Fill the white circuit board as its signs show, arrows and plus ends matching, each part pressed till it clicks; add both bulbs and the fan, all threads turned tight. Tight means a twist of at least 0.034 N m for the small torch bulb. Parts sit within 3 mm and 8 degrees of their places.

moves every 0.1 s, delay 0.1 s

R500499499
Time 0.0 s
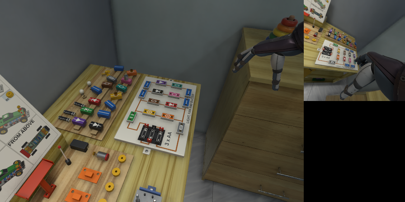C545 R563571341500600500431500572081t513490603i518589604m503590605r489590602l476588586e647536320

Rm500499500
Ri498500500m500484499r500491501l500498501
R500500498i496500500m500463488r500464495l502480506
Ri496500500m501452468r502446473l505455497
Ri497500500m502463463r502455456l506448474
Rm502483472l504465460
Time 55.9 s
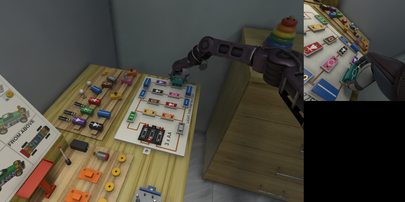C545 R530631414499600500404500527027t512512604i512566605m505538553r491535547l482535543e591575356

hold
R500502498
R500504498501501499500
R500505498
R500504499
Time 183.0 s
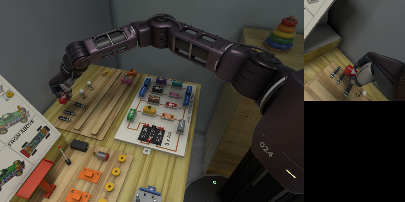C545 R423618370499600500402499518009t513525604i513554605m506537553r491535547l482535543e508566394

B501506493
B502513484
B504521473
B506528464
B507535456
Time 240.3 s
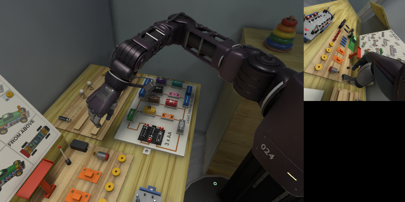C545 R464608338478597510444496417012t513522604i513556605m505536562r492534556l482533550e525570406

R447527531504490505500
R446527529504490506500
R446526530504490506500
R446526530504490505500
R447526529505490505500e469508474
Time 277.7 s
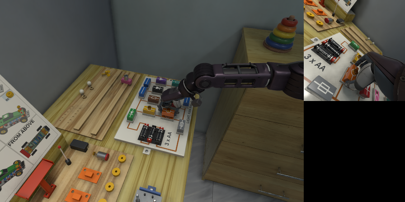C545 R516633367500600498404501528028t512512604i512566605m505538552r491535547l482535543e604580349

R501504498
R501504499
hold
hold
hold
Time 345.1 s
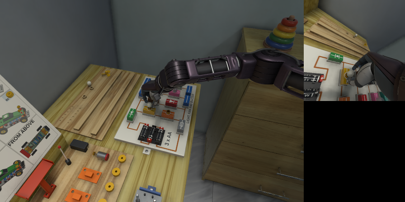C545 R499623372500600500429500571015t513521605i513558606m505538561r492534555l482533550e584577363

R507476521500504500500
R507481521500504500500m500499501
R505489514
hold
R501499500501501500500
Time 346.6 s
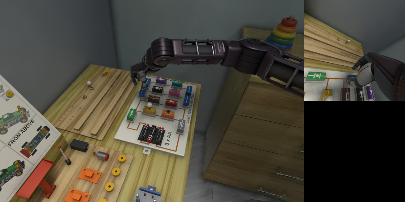C545 R482614386500600500430499572015t513520605i513559606m505536563r492534556l482533550e563575374

B539447525
B539447525
B537450524
B535453522
B530459519
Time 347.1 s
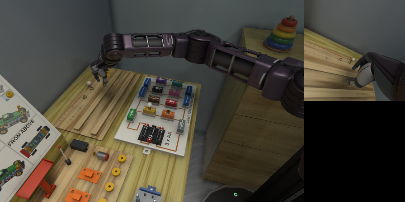C545 R445615391500600500424500565015t513520605i513559606m505536563r492534556l482533550e528575387

B524468515
B517477511
B509487506
hold
hold
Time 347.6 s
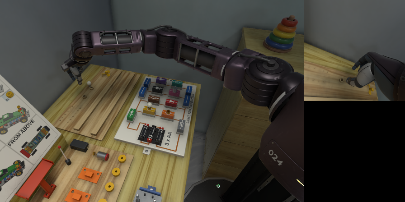C545 R428615392500600500422500562015t513520605i513559606m505536563r492534556l482533550e514575391

hold
hold
hold
hold
hold
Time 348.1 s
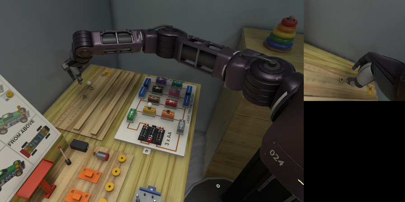C545 R428615392500600500422500562015t513520605i513559606m505536563r492534556l482533550e514575391

hold
R502506513500502500500
R503514528500505500500
R505523544500508500500
R506528550500509500500
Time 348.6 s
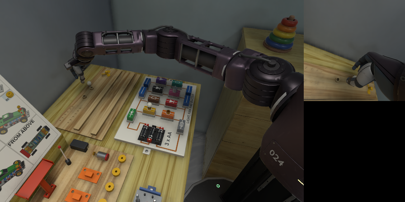C545 R429620402500600500426500567015t513520605i513559606m505536563r492534556l482533550e515576392

R505528541500508500500
R503524524500505501500
R501514509
R501505502
hold
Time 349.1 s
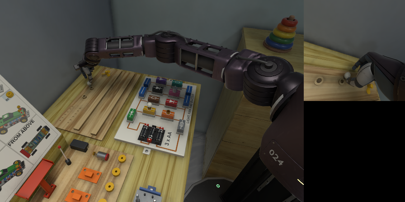C545 R430630414499600500431500572015t513520605i513559606m505536563r492534556l482533550e515579391

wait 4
R501499498
hold
hold
hold
R502504500
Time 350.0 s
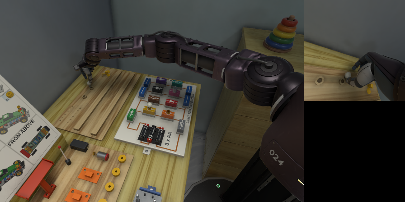C545 R430630414499600500431500572015t513520605i513559606m505536563r492534556l482533550e515579391

R502509500
R501512500
R500511499t500506500i500494500
R501508499
R501505499t500506500i500494500
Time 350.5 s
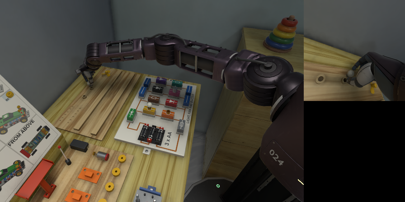C545 R430635414499600500431500572009t513524605i513555606m505536563r492534556l482533550e514581390

Rt500505500i500493500
Rt500502499i500497499
Rt501506498i501493498m500500499r500500499l500500499
Rt501511496i502489496m500500497r500500497l501500498
R501499499t501513496i502488496
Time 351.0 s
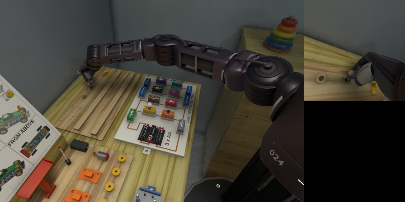C545 R430636414499600500431500572006t513526604i513552606m505536562r492534555l482533549e514581390

R501493499t501513496i502488496m500500497l501501498
R501485498m500500497r500500498l501500498
R500473493500499500500r500500498
R497465486500497500500m500500497r500500498l500500498
R495458478500495500500
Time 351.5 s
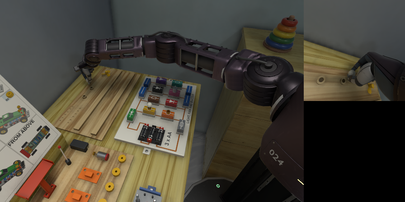C545 R430627412499600500430500571005t512526604i513552606m505536557r492533551l483533546e515578391

R494457474500494500500m500500497r500500498l500500498
R494464477500495500500
R496476483500497500500
R498487490m500501498r500501498l500501499
hold
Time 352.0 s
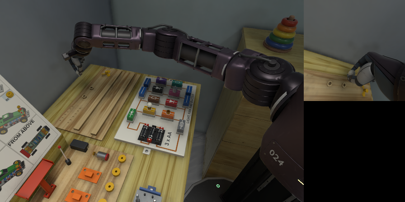C545 R427611402499600500425500566006t512526604i513552606m505537554r492533549l482533544e513574390

hold
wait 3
R502500500
hold
hold
hold
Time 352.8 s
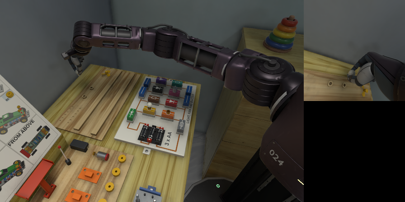C545 R427612402499600500425500566006t512526604i513552606m505538553r492534548l482534544e513574390

B499502499
B495508497
B489517495
R503497498 B483526492
B479535489
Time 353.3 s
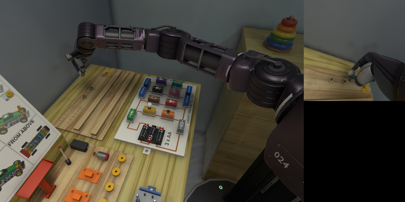C545 R434612401500600500426500567006t512526604i513552606m505538553r492534548l482534544e521574387

Rt503512497r500501499l500501499 B474543486
B470549484
B467553482
B466557481
Rt501512496r499501500 B464560480
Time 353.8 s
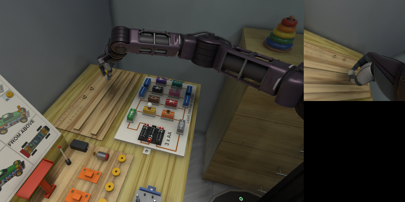C545 R465612393499600500430500571006t514526605i513552606m505538553r492535547l482535543e550574374

B463560481
B464560481
B465558481
B467554482
B469550484
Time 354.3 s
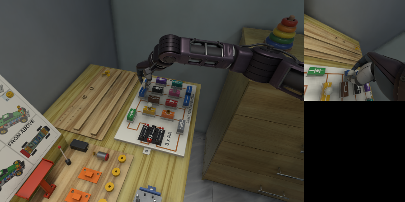C545 R500611381499600500435500576006t514526604i513552606m505538553r491536547l482535543e584574356

B474543486
B478536488
B483528490
B488519494
B494510497
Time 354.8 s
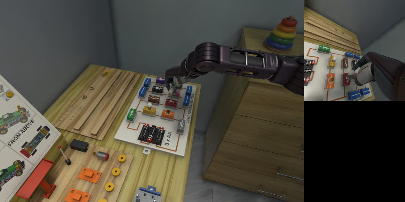C545 R521611373499600500438499579006t514526604i513552606m505538553r491536547l482535543e602575345

hold
hold
hold
hold
hold
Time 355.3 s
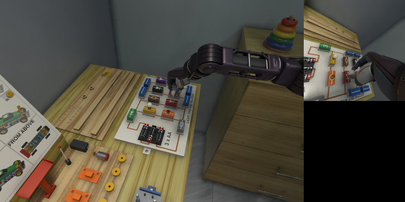C545 R521612373499600500438500579006t514526604i513552606m505538553r491536547l482535543e603574345

hold
hold
R495509490500498500500
R490520482500497500500t500512497i502487496
R490527483500497499500
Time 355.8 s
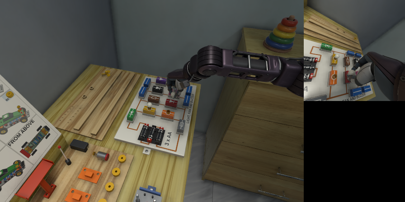C545 R519615369499600500437500577006t513526604i513552606m505538553r491536547l482535543e602576344

R494526489500498499500
R498517495
hold
R501500499
hold
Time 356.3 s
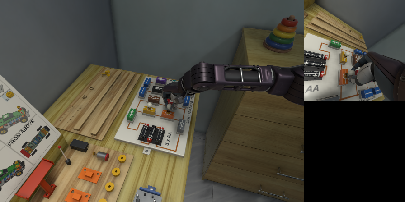C545 R517623367500600500435500576006t512526605i514552606m505538553r491536547l482535543e600579342

hold
R501499499
hold
R501498499
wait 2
Rt502513496
hold
R500500499
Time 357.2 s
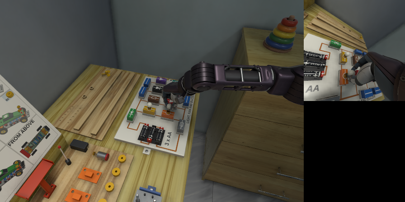C545 R517623367500600500435500576006t512526605i514552606m505538553r491536547l482535543e600579342

R500503500500499501500
R500504500
R501503500
R500502499
R501502499
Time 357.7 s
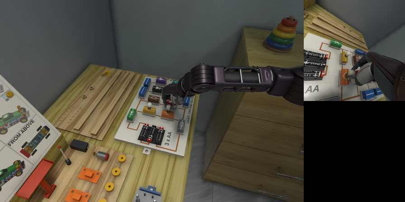C545 R517625367499600500434500576006t513526605i514552606m505538553r491536547l482535543e600579342

R501502499
R501502499
R501502499
hold
Rt503512496
hold
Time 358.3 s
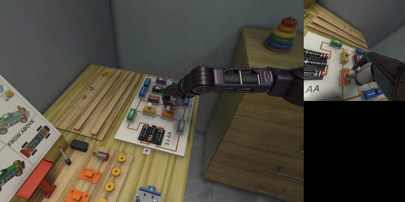C545 R517626367499600500435500576006t513527605i514552606m505538553r491536547l482535543e600580342

hold
Rt500506498i501494498m500500501r500500501l500500501
Rt499496500i500504500m500500502
Rt498496500i501505500r500499502l500499502
Rt494497500i505503500m500500502r500499502
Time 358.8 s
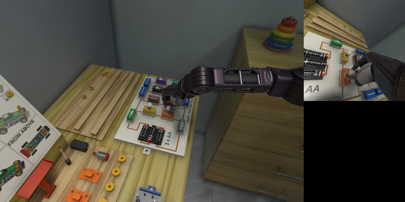C545 R517626367499600500435500576008t513525604i514554606m505537554r491536548l481535544e600580342

Rt490501500i509499500m500500502l501499502
Rt489505500i511495500m500500502r500500502
Rt492507500i507493500
Rt500509500i501492499m500500501
Rt507511499i495488497m500500501r500500501l500500501
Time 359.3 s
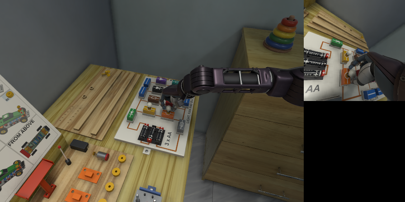C545 R517626367500600500434500576004t500528605i526551606m505537557r491535551l482534546e600580342

Rt511513498i493487496
Rt512507499i495491497m500500501
Rt511507499i495491497
Rt511508498
Rt511509497i495490496
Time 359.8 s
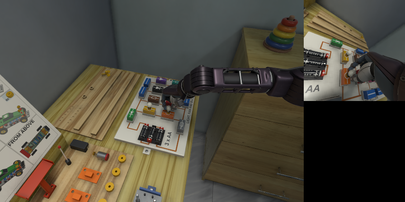C545 R517626367499600500435500576001t505529605i522548606m505537558r491535552l482534547e601580342

Rt510511496i495489495
Rt510512496i495489495r500500501
Rt509513495i496488495m500500501
Rt509514495
hold
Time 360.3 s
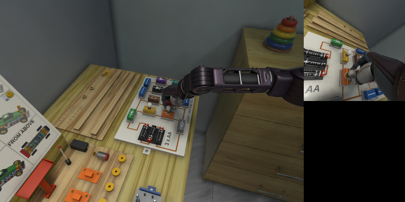C545 R517626367500600500435500576006t512527605i515552606m505537559r491535552l482534547e601580342

Rt502499500i499501500
Rt501496500i499504500
Rt500496500i499505500
Rt496497500i502503500
Rt491500500i508500500
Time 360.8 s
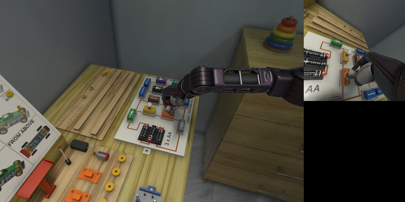C545 R517626367499600500434500576011t515523605i513555606m505537559r491535553l482534547e600580342

Rt487504500i512496500
Rt488506500i511494500
Rt495508499i505492499
Rt504511499i498490498
Rt510513498i493487496
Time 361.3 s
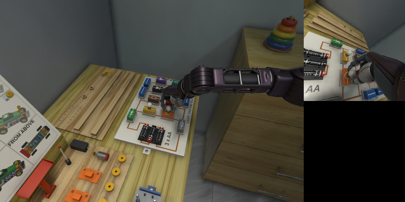C545 R517626367499600500434500576002t501529605i526549606m505537559r491535553l482534547e600580342

Rt512508499
hold
Rt511508498i496491496
Rt510509497i495490496
Rt510510496
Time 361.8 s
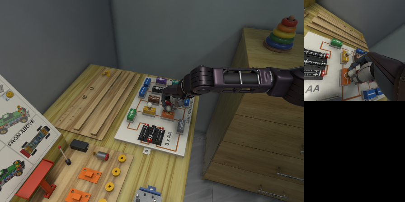C545 R517626367499600500435500576002t506529605i522548606m505537559r491535553l482534547e601580342

Rt510512495i495489495
Ri495488495
Rt509514495
hold
Rt502500500i498501500
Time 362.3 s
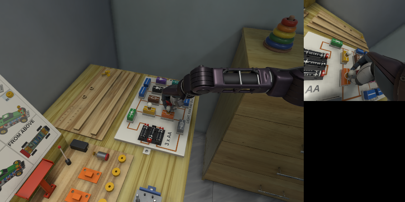C545 R517626367499600500435500576006t514526605i514551606m505537559r491535553l482534547e601580342

Rt500498500i499503500
Rt500496500i499505500
Rt498497500i501503500
R500500499t493498500i506501500
Rt488502500i511498500
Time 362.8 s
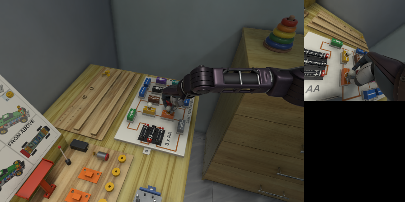C545 R517626367499600500434500576012t514523605i513556606m505538559r491535553l482534547e600580342

Rt486506500i512495500
Rt492508499i508493499
Rt501510499i501491498
Rt509512498i495488497
Rt511512498i493487496
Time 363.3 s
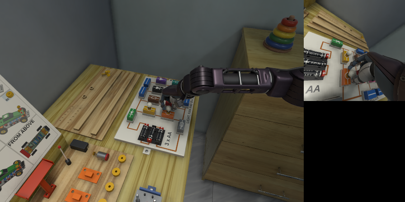C545 R516626367500600500435500576000t502530605i525547605m505538559r491535553l482534547e600580342

R501499499t511508499i494492498
Ri495492497
Rt511508498
Rt511510497i496490496
Rt511511496i495490495
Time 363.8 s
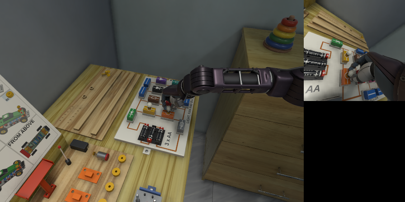C545 R517626367499600500435500576002t506528605i521548606m505538559r491535553l482534547e600580342

Rt510512495i495489495
Rt509513495i495488495
Rt508514495
hold
Rt501499499i499502500
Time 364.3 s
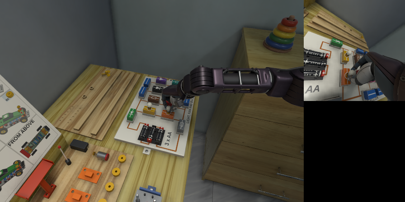C545 R517626367499600500435500576006t515526605i513551606m505538559r491535553l482534547e600580342

Rt500496500i499505500
hold
Rt495497500i504503500
Rt489501500i509499500
Rt486505500i513496500
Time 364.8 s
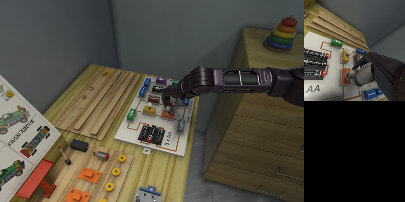C545 R517626367499600500434500576012t513522605i514556606m505538559r491535553l482534547e600580342

Rt489507500i510493500
Rt497508499i503492499
Rt506511499i496489498
Rt511513498i493487496
Rt512508499i495491497
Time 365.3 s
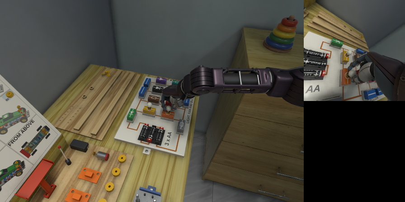C545 R517626367500600500434500576000t502531605i524547606m505538559r491535553l482534547e600580342

Ri495492497
Rt511508498i495491496
Rt510509497
Rt510511496i495490495
Rt510512495
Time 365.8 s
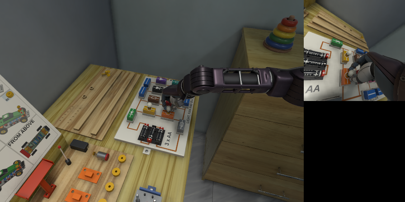C545 R517626367499600500435500576003t507528605i520549606m505538559r491535553l482534547e600580342

Ri496488495
Rt508514495
hold
Rt502500500i498501500
Rt502497500i498504500
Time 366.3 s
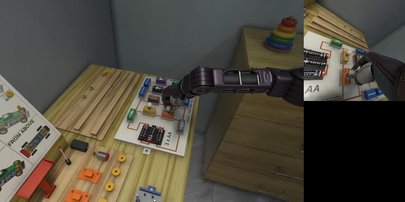C545 R517626367500600500435500576006t514526605i514551606m505538559r491535553l482534547e600580342

Rt501496500i498505500
Rt498497500i501503500
Rt492499500i507501500
Rt487503500i512497500
Rt487506500i512494500
